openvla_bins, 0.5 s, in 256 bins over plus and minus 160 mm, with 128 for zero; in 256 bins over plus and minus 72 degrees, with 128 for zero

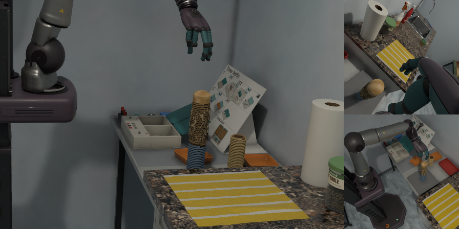R 79 -188 1740, -8 95 30, 47 30 -83, 78, tips 15 0 124, 24 93 126, 6 93 125, -10 41 66, -21 39 60. Base. Camera 788, 8 -95 -30

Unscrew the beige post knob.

125 161 138 128 128 128 205 128 128 128 128 128 128 128 128 128 128 128 128 128 128 128 128 128 128
